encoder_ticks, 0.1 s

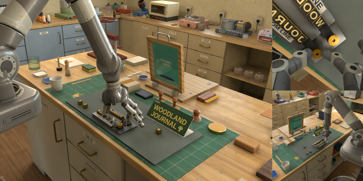R joints -7 41 -29 127 50 19 -17, 472 -170 52, 8 -12 -99, 56 -81 14, 19, tips 0 -23 176, 30 96 176, 0 19 179, -30 99 175. Torso joints 877. Base. Camera -332 -832 693, 74 53 -42, 59 -81 2
1968,2512,1717,3491,2612,2261,1860,19,0,-23,176,30,96,176,0,19,179,-30,99,175,877,0,0,2048

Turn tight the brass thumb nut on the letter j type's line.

2064,2479,1806,3503,2570,2216,1706,23,0,-26,176,30,96,176,0,22,179,-30,99,175,877,0,0,2048
